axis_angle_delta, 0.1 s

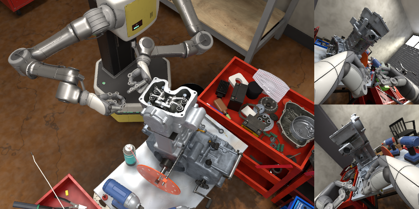R 426 -421 251, 24 89 -37, 96 -26 -1, 0, tips 18 40 122, 19 62 124, 7 47 71, -11 45 64. L 415 -371 247, -1 -95 -30, -100 3 -7, 0, tips 23 -48 87, 19 -50 134, 6 -47 81, -11 -43 72. Camera 998 -829 1361, -35 38 -86, 73 69 1

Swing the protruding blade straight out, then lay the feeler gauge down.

right position: 0.0 0.0 0.0; gripper: 0.0; thumb: 0.0 0.5 -0.2; index: 0.1 -0.5 -0.2; middle: 0.0 0.0 0.0; ring: 0.0 -0.1 0.0
left position: -0.4 -1.8 0.5; thumb: 0.0 0.0 0.0; index: 0.0 -0.1 0.1; middle: 0.0 0.0 0.0; ring: 0.0 0.0 0.1
